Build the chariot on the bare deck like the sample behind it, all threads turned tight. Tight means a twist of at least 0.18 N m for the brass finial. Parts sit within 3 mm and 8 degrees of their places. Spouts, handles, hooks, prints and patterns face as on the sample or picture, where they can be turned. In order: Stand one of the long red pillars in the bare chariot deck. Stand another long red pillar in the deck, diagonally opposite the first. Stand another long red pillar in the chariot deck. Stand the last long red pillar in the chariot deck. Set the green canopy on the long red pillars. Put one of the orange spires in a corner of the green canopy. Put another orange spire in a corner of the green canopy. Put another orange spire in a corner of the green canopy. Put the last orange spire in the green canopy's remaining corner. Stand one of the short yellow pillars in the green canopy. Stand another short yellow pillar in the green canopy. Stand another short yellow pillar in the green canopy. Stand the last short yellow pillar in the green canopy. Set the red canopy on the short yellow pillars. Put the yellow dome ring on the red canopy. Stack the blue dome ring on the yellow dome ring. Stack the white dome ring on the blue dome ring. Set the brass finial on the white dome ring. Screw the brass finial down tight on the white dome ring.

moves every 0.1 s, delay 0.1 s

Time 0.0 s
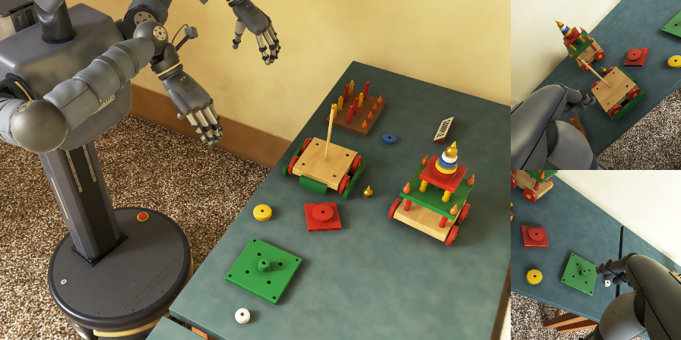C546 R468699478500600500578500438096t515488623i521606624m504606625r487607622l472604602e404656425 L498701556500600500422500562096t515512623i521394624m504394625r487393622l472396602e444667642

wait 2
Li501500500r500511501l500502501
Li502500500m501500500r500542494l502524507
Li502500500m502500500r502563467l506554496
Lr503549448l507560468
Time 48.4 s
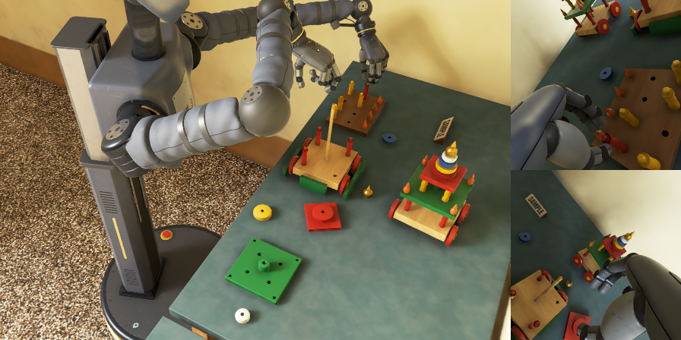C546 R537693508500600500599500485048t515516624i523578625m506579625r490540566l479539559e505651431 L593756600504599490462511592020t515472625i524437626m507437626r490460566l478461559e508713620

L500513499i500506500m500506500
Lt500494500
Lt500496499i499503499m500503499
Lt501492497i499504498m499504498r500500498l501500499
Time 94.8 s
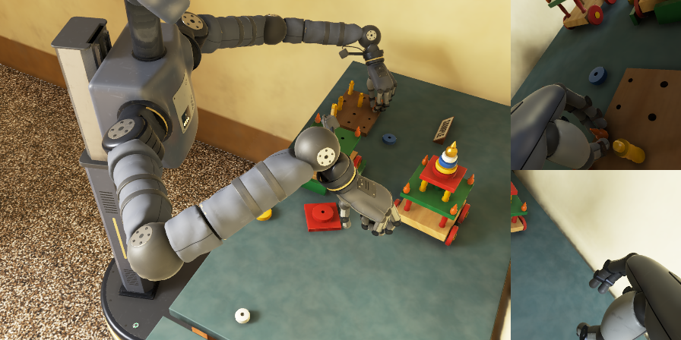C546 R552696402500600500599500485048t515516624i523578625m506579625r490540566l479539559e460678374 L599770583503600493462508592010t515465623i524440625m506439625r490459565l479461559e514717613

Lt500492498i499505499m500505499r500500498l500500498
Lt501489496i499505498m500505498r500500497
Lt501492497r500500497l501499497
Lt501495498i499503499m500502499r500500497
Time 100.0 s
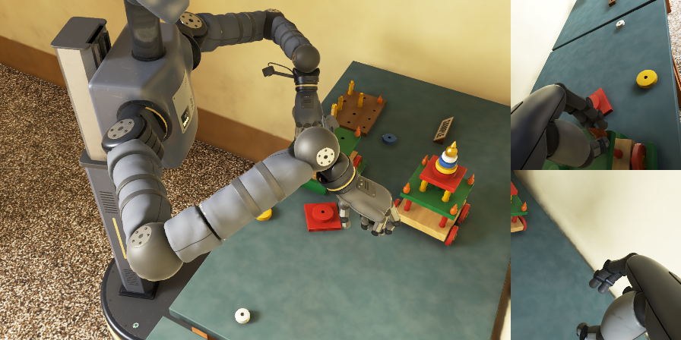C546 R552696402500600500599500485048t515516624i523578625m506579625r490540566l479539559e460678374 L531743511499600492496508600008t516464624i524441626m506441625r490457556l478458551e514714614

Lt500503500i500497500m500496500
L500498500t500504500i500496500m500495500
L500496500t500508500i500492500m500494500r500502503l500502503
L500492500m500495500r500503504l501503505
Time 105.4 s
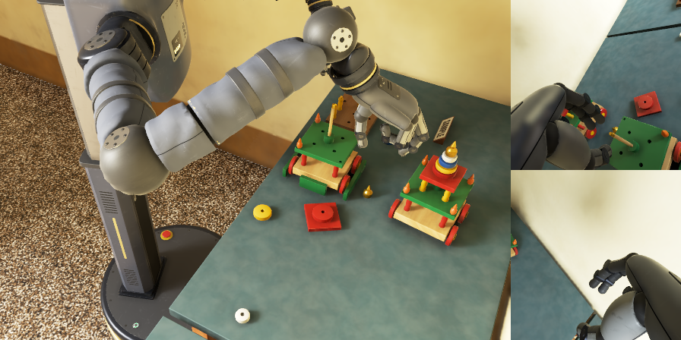C546 R552644402500600500599500485048t515516624i523578625m506579625r490540566l479539559e460626374 L544693527502600492459508591027t515474624i523432625m506432625r490460566l479461560e505658624

L527529531501481500500
L527528531500481499500
L527528531500480499500
L527528532500480499500
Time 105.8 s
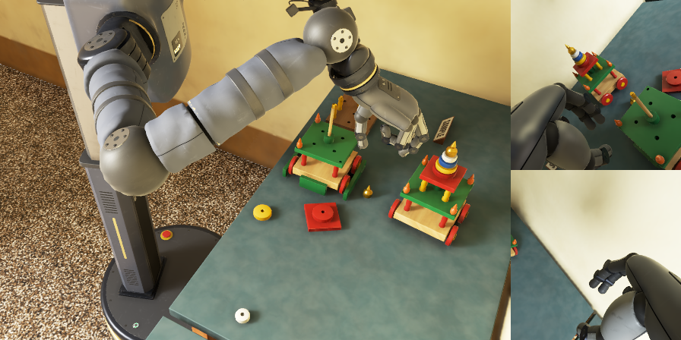C546 R552644402500600500599500485048t515516624i523578625m506579625r490540566l479539559e460626374 L556706540504600494434507575027t515474624i523432625m506432625r490460566l479461560e497660629

L527528531500481499500
L528528531501481500500
L528528531501481500500
L528528531500481499500e500508497
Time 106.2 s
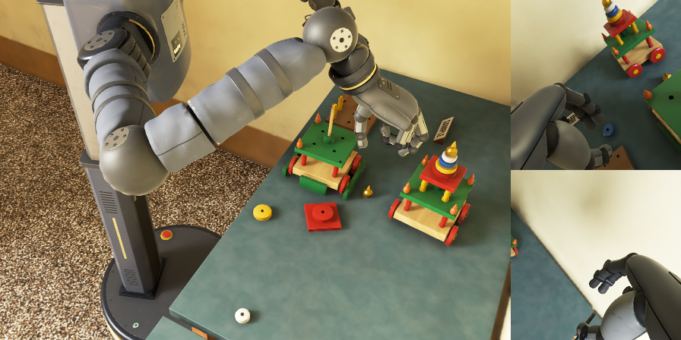C546 R552644402500600500599500485048t515516624i523578625m506579625r490540566l479539559e460626374 L569718554505600496415507553027t515474624i523432625m506432625r490460566l479461560e494663630

L527528531500480499500e502508496
L527528531501480499500
L527528531501481499500
L528528531500481500500
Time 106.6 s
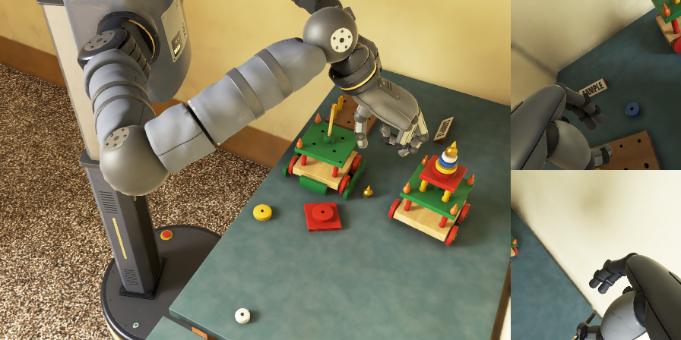C546 R552644402500600500599500485048t515516624i523578625m506579625r490540566l479539559e460626374 L579729566507600497405508529027t515474624i523432625m506432625r490460566l479461560e495667629

L528529531500480500500
L527529530501480499500
L527529530501481499500
L527530529500481500500
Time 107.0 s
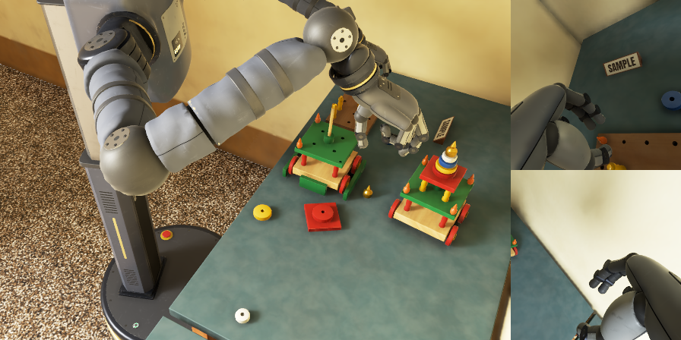C546 R552644402500600500599500485048t515516624i523578625m506579625r490540566l479539559e460626374 L593743581508600500400508497027t515474624i523432625m506432625r490460566l479461560e498674623

L525531528500480500500
L520530522501480499500
L515526515501482499500
L508515507501489500500
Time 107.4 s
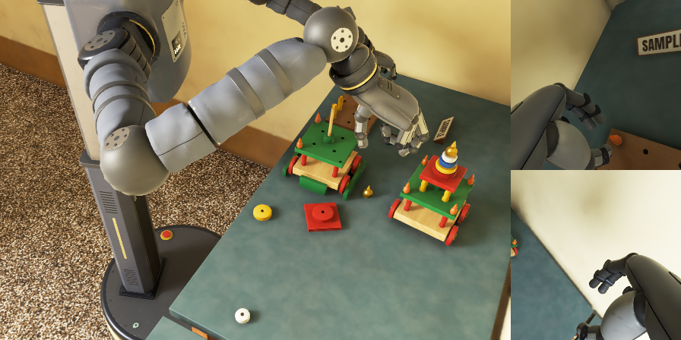C546 R552644402500600500599500485048t515516624i523578625m506579625r490540566l479539559e460626374 L602755592507600502404508471027t515474624i523432625m506432625r490460566l479461560e504683612

L503504502
hold
hold
L499514500t500497500i500504500m500504500
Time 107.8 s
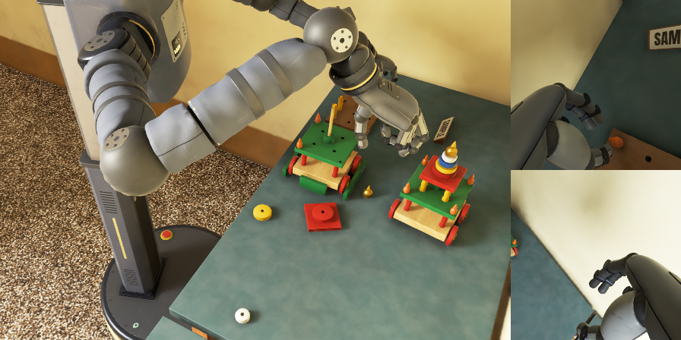C546 R552644402500600500599500485048t515516624i523578625m506579625r490540566l479539559e460626374 L604759594507600503408508462027t515474624i523432625m506432625r490460566l479461560e506685607

L500528500t500489500i500512500m500512500
L500528499
L501517500t500496499i500502499m500502499e504504490
L500508500t500499500i500502500m500502500e503500495
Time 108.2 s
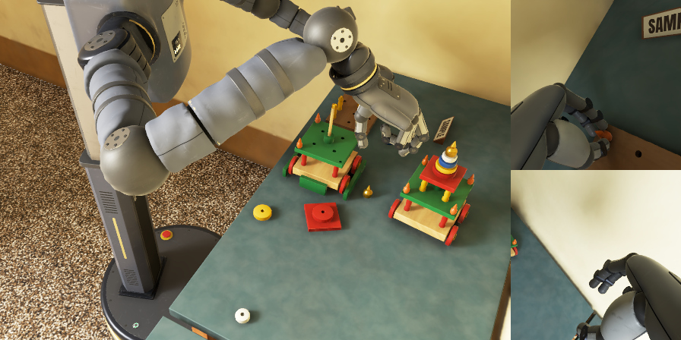C546 R552644402500600500599500485048t515516624i523578625m506579625r490540566l479539559e460626374 L604769594507600503408508462008t515465624i524442626m506442625r490460566l479461560e507688602

Li500503500
Lt501494499i499506499m500505499r500500499l500500499
Lt501492498i499505498r500500497l501500497
Lt501491497i499505498m500504498
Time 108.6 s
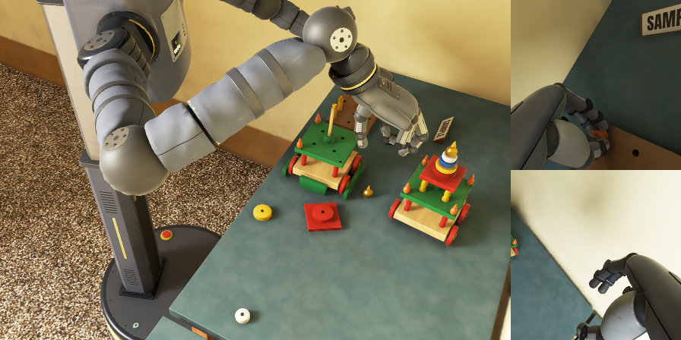C546 R552644402500600500599500485048t515516624i523578625m506579625r490540566l479539559e460626374 L604770594507600503408508463008t515466624i524443626m506443625r490460565l479461559e508688601

Lr500500497l501499497
L500496501r500500497
L500492501r500500497l500500498
L500488500r500500497l500500498
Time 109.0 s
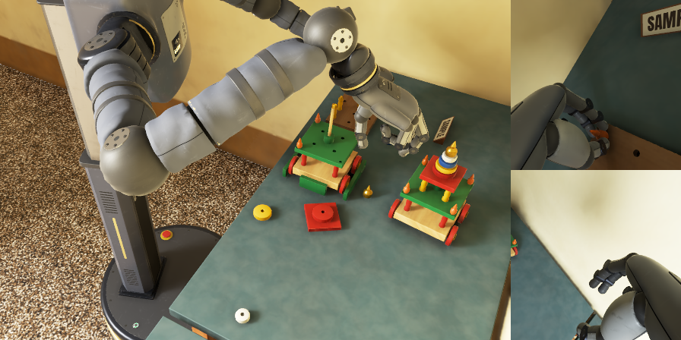C546 R552644402500600500599500485048t515516624i523578625m506579625r490540566l479539559e460626374 L604769594507600504408508463007t516465624i524443625m506443625r490460561l479460555e507688602

L500484498
L501477489500501500500t500493498r500499498l500499498
L502471477499503500500
L501469466500504500500t500491497m500505498r500499498l500499498
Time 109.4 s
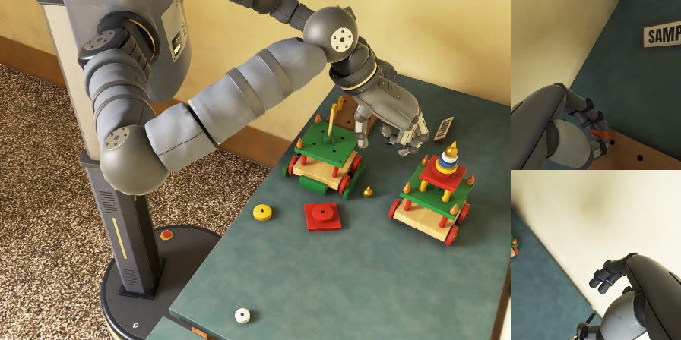C546 R552644402500600500599500485048t515516624i523578625m506579625r490540566l479539559e460626374 L605761590507600503407508464007t515465624i524443625m506443625r490460558l479460553e507686605

L500469459500504500500t500492498m500504499
L498471454500505500500r499499499l500499499e508494496
L496473453500505500500t501497499i499503499e509494494
L493476453500504500500i499504499m500502499r499498499
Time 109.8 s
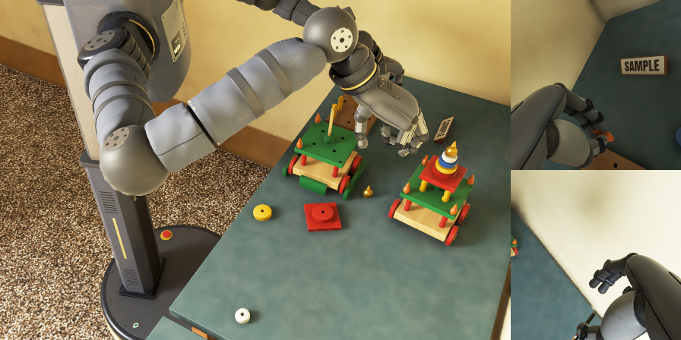C546 R552644402500600500599500485048t515516624i523578625m506579625r490540566l479539559e460626374 L604749575508600503405508469001t515461623i523445625m506446625r490459557l478459551e509683605

L490478452500504501500
L487480451500504501500t500496499
L485481452500504500500i500503499
L482485452500504500500e507502486
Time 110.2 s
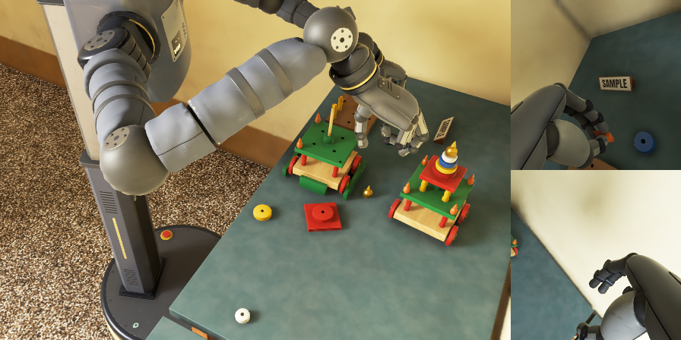C546 R552644402500600500599500485048t515516624i523578625m506579625r490540566l479539559e460626374 L599738551508600503403508476001t515462623i523446625m506446624r489457556l478458551e512683600

L480487452500505500500e508502484
L477489453500504500500e506504483
L474492453499504500500e505506481
L472495455499504501500
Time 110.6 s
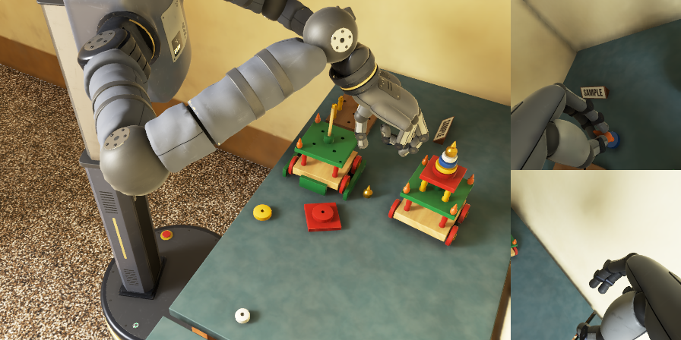C546 R552644402500600500599500485048t515516624i523578625m506579625r490540566l479539559e460626374 L590733530508600502402509482001t515462623i524446625m506446624r489457556l478458551e515685593

L469498456500504501500
L467500458500505500500
L465503460500505500500
L462506463500504500500r500500501e498510480
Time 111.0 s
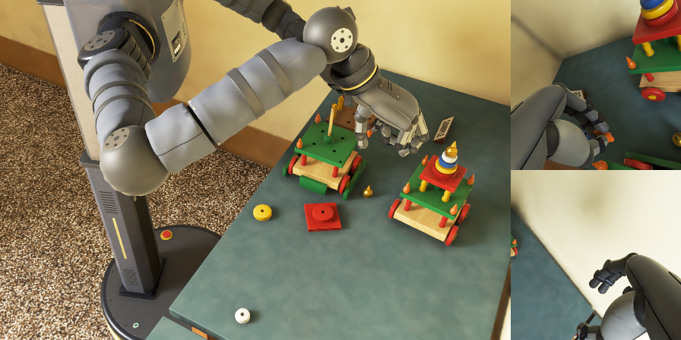C546 R552644402500600500599500485048t515516624i523578625m506579625r490540566l479539559e460626374 L576732512508600501401508488001t515462623i524446625m506446624r489457556l478458551e516689584

L461508466500504500500l501500501
L464510472500504501500
L470510478500504501500
L483505488
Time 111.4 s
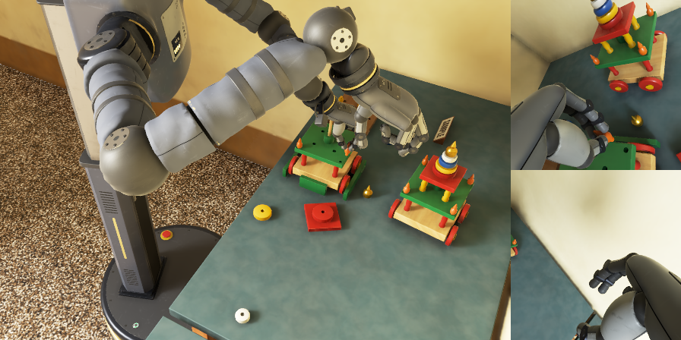C546 R552644402500600500599500485048t515516624i523578625m506579625r490540566l479539559e460626374 L560736498508600501400508494001t515462623i524446625m506446624r490457557l479458552e514694576

L494502497
hold
hold
hold
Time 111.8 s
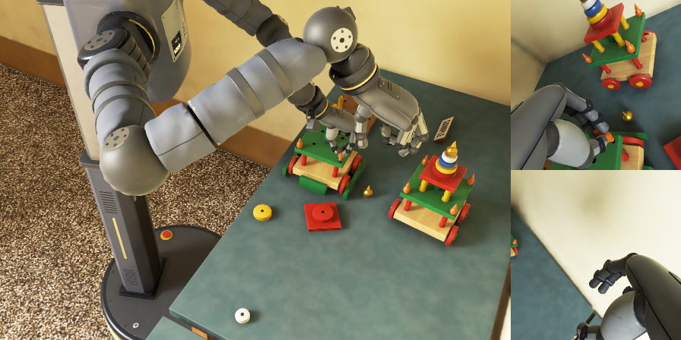C546 R552644402500600500599500485048t515516624i523578625m506579625r490540566l479539559e460626374 L557736496508600500400508496001t515462623i524446625m506446624r490457557l479458552e513696574

hold
L500500500507500495500
L500501500512500492500
L499501499509500494500
hold
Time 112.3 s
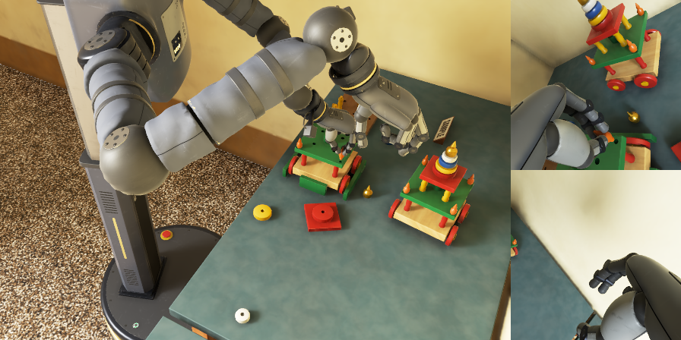C546 R552644402500600500599500485048t515516624i523578625m506579625r490540566l479539559e460626374 L557737496514599509401514497001t515462623i524446625m506446624r490457557l479458552e513696571

hold
hold
L500500501
hold
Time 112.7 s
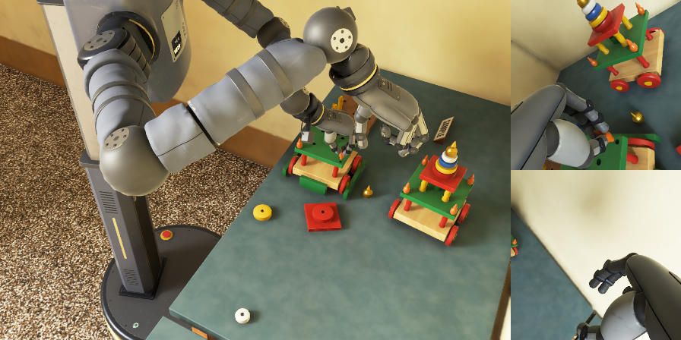C546 R552644402500600500599500485048t515516624i523578625m506579625r490540566l479539559e460626374 L557737496516598512401516497001t515462623i524446625m506446624r490457557l479458552e513696570

L499501499
L498504498
L498505499
L499505500
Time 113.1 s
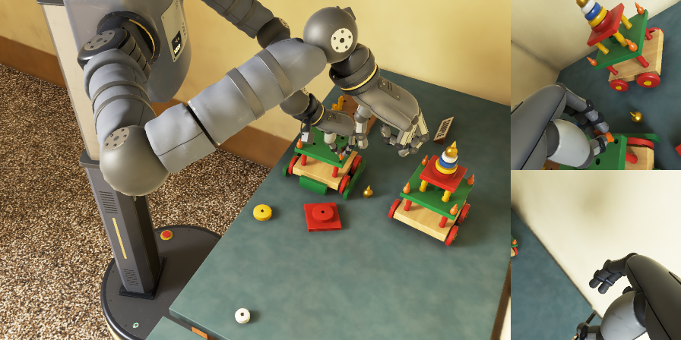C546 R552644402500600500599500485048t515516624i523578625m506579625r490540566l479539559e460626374 L557737496516598512401516497001t515462623i524446625m506446624r490457557l479458552e513696570

L501504501
L501504502
L501504502
L500504501e502498501
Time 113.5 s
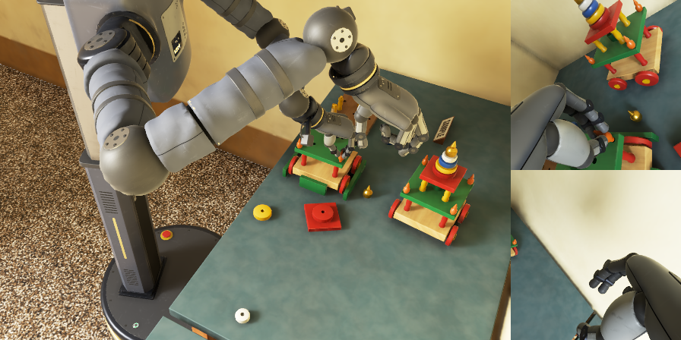C546 R552644402500600500599500485048t515516624i523578625m506579625r490540566l479539559e460626374 L557739496516598512401516497001t515462623i524446625m506446624r490457557l479458552e513697570

hold
hold
hold
L500502500t501498500i500501500m500501500
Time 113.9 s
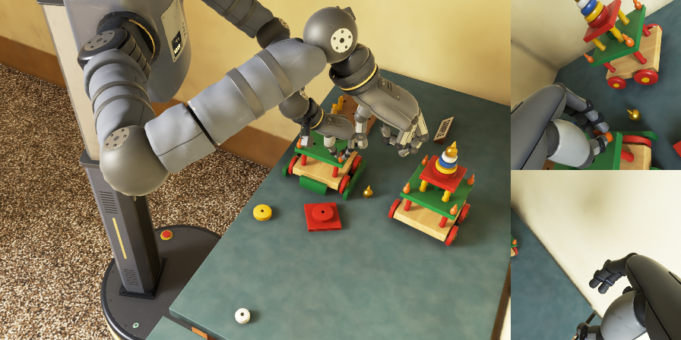C546 R552644402500600500599500485048t515516624i523578625m506579625r490540566l479539559e460626374 L557740496516598512401516497000t515462623i524446625m506446624r490457557l479458552e513696570

L500504500t500501500i500501500m500501500
L500503500t500502500i500499500m500498500
Lt500503500i500497500m500497500
L500499500t500504500i500495500m500495500
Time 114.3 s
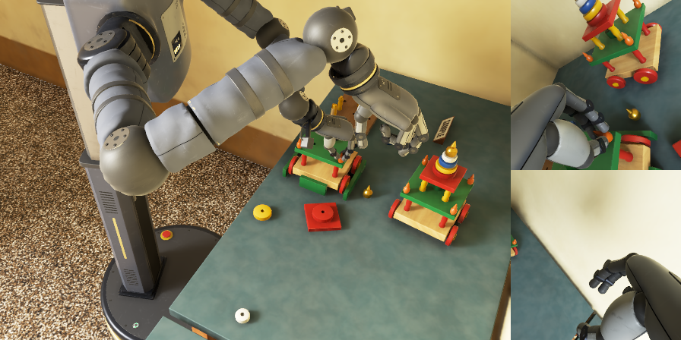C546 R552644402500600500599500485048t515516624i523578625m506579625r490540566l479539559e460626374 L557741496516598512401516497002t515463623i524446625m506446625r490457557l479458552e513696570

L500496500t500508500i500490500m500490500r500500502l500501502
L500491500t500508500i500489500m500489500r500502504l500502504
L500487500t500507501m500492501r500500504l500500503
L500482501r500502505l501501504
